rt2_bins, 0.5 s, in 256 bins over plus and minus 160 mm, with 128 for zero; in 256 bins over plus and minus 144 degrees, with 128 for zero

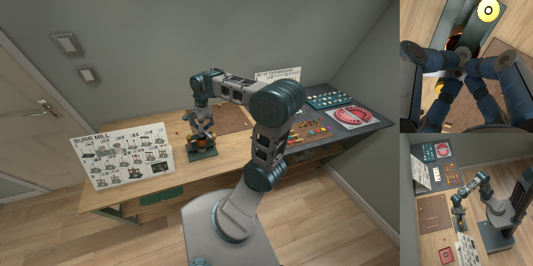R 477 11 1032, -1 0 -100, 96 -28 -1, 14, tips 0 -24 155, 10 0 155, 0 9 155, -20 0 155. Base. Head -15 50. Camera 14 143 1562, 62 -17 -76, -26 -97 0

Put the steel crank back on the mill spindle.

0 128 128 123 128 128 128 255 128 128 128 127 128 128 128 128 128 128 127 128 128 128 128 128 128
